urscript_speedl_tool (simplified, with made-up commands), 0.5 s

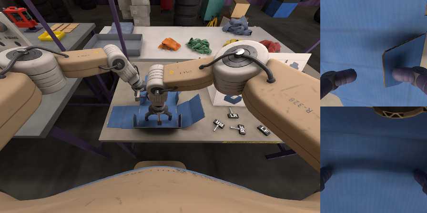R -9 533 286, -1 100 6, -100 -1 -4, 110, tips 0 -64 145, 0 63 147. L -66 495 422, 30 93 22, -95 29 7, 42, tips 0 31 131, 0 -28 130. Base. Head 0 55. Camera 550, 0 82 57, 100 0 0

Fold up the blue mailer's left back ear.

right: speedl(in_tool([0.000, 0.000, 0.000, 0.00, 0.00, 0.00]), a=5)
right: rq_move(62)
right: set_thumb([0.000, -0.015, -0.001])
right: set_index([0.000, 0.022, -0.003])
left: speedl(in_tool([0.014, -0.023, 0.072, 0.12, -0.04, 0.01]), a=5)
left: rq_move(174)
left: set_thumb([0.000, -0.004, -0.002])
left: set_index([0.000, 0.000, 0.000])
set_base([0.000, 0.000, 0.000])
set_head([0.00, 0.00])
